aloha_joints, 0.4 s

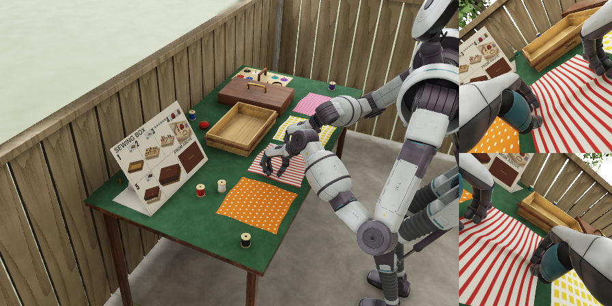R joints 59 25 -63 123 5 -100 69, 572 31 19, 2 0 -100, 100 -6 2, 1, tips 22 51 151, 30 71 153, 6 74 153. L joints 29 35 -15 128 19 -81 29, 590 229 21, 3 0 -100, -100 6 -3, 19, tips 22 -40 153, 30 -80 155, 6 -79 155. Torso joints 451. Base. Camera 118 1625 1158, 36 -73 -58, -89 -45 1
[0.502, 0.614, -0.269, 2.240, 0.337, -1.422, 0.506, 0.16, 0.022, -0.040, 0.153, 0.030, -0.080, 0.155, 0.006, -0.079, 0.155, 1.030, 0.438, -1.103, 2.144, 0.091, -1.747, 1.208, 0.01, 0.022, 0.051, 0.151, 0.030, 0.071, 0.153, 0.006, 0.074, 0.153, 0.451, 0.000, 0.000, 0.000]

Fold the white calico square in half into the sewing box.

[0.511, 0.612, -0.271, 2.244, 0.341, -1.448, 0.510, 0.28, 0.021, -0.027, 0.154, 0.030, -0.081, 0.155, 0.006, -0.081, 0.154, 1.036, 0.436, -1.091, 2.146, 0.115, -1.756, 1.199, 0.06, 0.021, 0.045, 0.152, 0.030, 0.074, 0.154, 0.006, 0.075, 0.154, 0.451, 0.000, 0.000, 0.000]
